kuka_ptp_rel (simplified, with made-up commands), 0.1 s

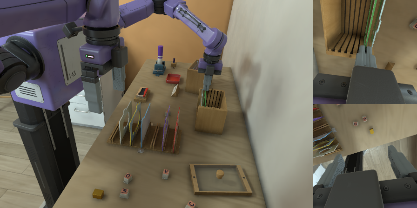R joints 152 62 59 124 -14 -118 97, 361 -224 340, 0 0 -100, 0 -100 0, 94. L joints 122 49 45 94 -46 -84 -24, 536 298 143, 0 0 -100, -99 -14 0, 2. Torso joints 746. Base. Camera 597 -599 593, -26 80 -53, 94 33 4

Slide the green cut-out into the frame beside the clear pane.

L: PTP_REL {A1 -0.07, A2 -0.07, A3 -0.07, A4 -0.01, A5 -0.07, A6 0.17, A7 -0.04}
L: GRIP(0.0)
